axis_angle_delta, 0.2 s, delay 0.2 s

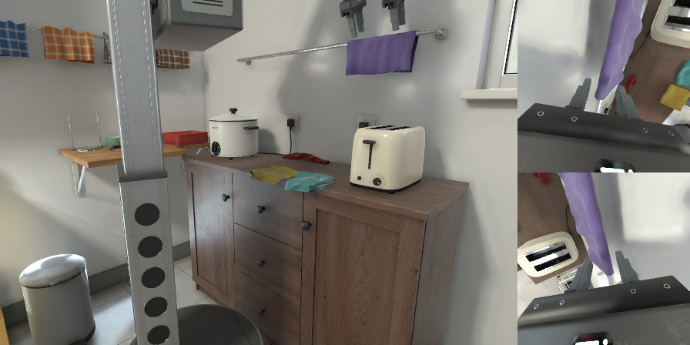R 759 -69 1337, 45 15 -88, 84 28 47, 42. L 710 79 1337, 44 15 -88, -84 -28 -47, 45. Base. Camera -175 -904 1080, 41 88 -23, 90 -43 -1

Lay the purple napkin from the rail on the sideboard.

right position: 0.5 0.1 -0.7; rotation: 0.37 0.45 0.81 0.1; gripper: 3.7
left position: 0.4 0.1 -0.7; gripper: 3.8
base: 0.0 0.0 0.0
